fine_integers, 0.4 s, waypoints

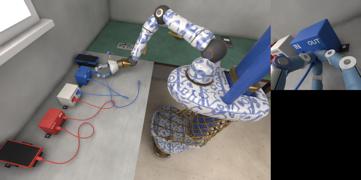R 693 32 853, 85 51 -12, 13 -43 -89, 6, tips 0 -9 146, 10 6 148, -9 8 146. Base. Camera 344 624 1447, 9 -64 -76, -98 -19 5
69324,3184,85301,-17464,5261,-10901,615,0,-922,14563,1014,605,14770,-880,845,14643,0,0,0

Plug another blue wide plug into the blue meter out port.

69531,3333,85160,-17457,5302,-10934,0,0,-209,14211,837,510,14673,-188,113,14208,-5,10,1
